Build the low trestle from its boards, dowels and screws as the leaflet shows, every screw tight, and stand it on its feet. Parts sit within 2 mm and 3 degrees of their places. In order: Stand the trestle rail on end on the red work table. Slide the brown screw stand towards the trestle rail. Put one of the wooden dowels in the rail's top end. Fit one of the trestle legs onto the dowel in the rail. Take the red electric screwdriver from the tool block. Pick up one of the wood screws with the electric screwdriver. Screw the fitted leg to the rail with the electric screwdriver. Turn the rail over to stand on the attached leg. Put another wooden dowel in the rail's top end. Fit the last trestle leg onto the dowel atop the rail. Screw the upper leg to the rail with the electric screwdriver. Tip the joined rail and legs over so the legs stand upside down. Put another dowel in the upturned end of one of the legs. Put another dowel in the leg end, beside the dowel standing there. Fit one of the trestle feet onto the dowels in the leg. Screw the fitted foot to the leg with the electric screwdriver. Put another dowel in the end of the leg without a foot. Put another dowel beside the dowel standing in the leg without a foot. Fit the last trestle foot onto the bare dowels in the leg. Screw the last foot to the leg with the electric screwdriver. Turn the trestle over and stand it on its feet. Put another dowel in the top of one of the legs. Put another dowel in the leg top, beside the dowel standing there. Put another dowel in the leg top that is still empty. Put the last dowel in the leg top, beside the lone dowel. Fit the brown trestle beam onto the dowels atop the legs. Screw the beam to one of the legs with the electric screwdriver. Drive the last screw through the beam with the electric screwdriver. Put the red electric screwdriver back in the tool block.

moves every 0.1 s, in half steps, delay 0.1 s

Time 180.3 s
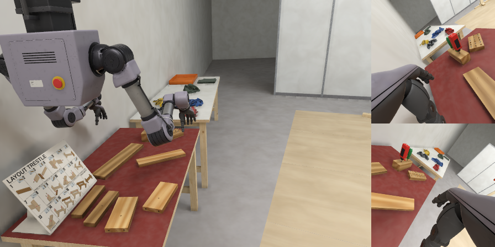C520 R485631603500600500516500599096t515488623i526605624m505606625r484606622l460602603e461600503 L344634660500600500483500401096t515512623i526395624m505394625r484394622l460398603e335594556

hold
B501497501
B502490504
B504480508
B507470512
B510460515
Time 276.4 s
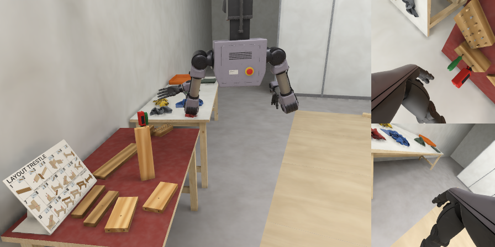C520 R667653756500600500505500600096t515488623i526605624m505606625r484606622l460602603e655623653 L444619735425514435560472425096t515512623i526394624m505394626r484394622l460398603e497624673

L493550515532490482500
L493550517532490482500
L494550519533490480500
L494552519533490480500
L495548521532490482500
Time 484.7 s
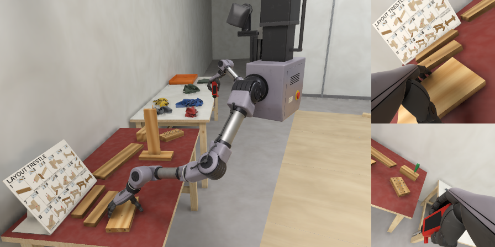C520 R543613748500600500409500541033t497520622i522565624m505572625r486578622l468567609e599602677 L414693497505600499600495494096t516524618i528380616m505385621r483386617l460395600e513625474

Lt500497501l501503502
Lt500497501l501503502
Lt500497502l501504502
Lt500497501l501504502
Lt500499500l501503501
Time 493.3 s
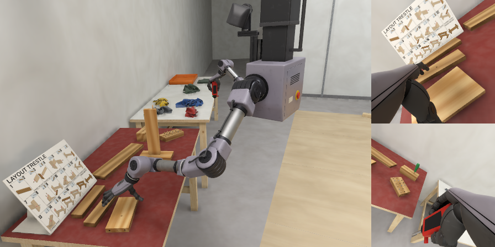C520 R543613748500600500409500541033t497520622i522565624m505572625r486578622l468567609e599602677 L414681498505600500600495495096t515533611i529368604m505366605r481367602l456379588e511617466

Li500502502m500502501
Li500503503m500502502
Li500503503m500503503
Li500503503m500503503
Li500503503m500503503
Li500503502m500503502
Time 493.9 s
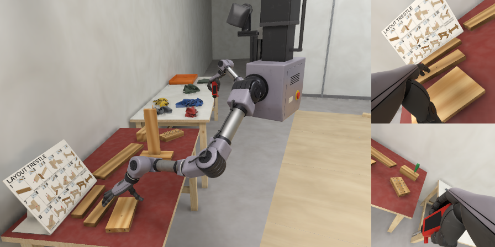C520 R543613748500600500409500541033t497520622i522565624m505572625r486578622l468567609e599602677 L414681498505600500600495495096t515533611i528373609m505370609r481367602l456380589e511617466

L500504500m500503502r500500501
L503520501m500503503r500501501
L504536501m500502502r500502502
L504550501r500503502
L502552499r500503503
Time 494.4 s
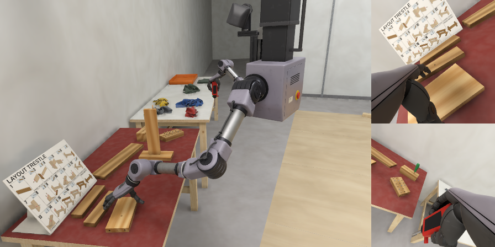C520 R543613748500600500409500541033t497520622i522565624m505572625r486578622l468567609e599602677 L415686498505600500600495495096t515533611i528375611m505374612r481368603l456380589e512620468

L502540499r500503503
L501524502500502500500r500503503
L500510500r500503502
L498504501500500500500r500502502
hold
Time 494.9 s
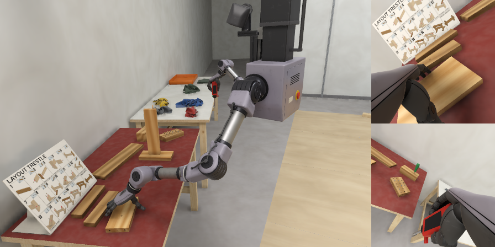C520 R543613748500600500409500541033t497520622i522565624m505572625r486578622l468567609e599602677 L415693497506600500600494494096t515533611i528375611m505374612r482373607l456380589e513625473

L501500502i500501501m500502502r500501501l500502502
Lt500497503i500504503m500505504r501505504l501504505
Lt500493506i500504504m500505504r501506504
Li500504503m500505504r501505504l501505504
Lt500496503i499505504m500505504r501505504l501505504
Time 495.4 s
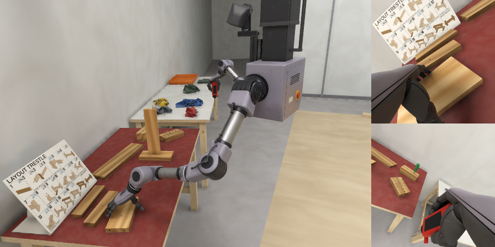C520 R543613748500600500409500541033t497520622i522565624m505572625r486578622l468567609e599602677 L415693497506600500600494494096t515528615i528378614m505379616r482379612l457385594e513625473

Lt500498501i500501500m500506504r500504503l501505504
Lm500500499r501505504l501505503
Lt500498500r501505503l501506504
Lt500497500m500498498r501505503l501506504
Lt500496502i500498500r500501500l501505503
